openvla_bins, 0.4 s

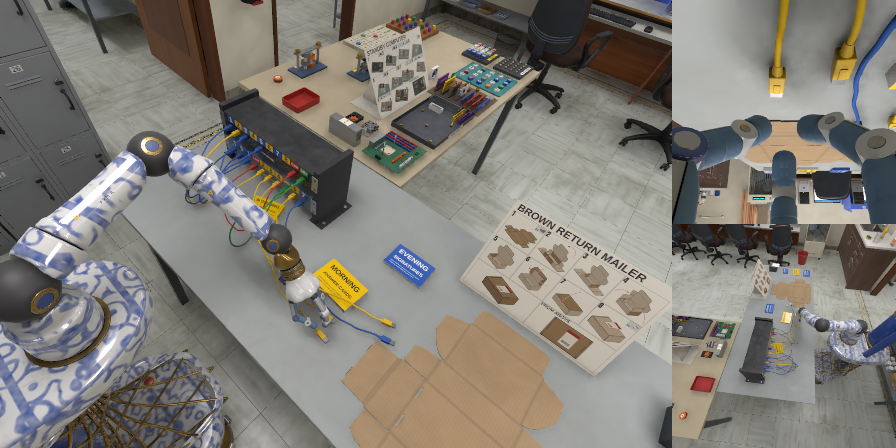R -42 252 931, 40 86 33, 90 -43 4, 22, tips 0 -19 146, 16 10 147, -16 10 146. Base. Camera 944, 8 -64 -77

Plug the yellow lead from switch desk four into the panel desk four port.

128 135 134 129 131 133 40 128 128 128 128 128 128 128 128 128 128 128 128
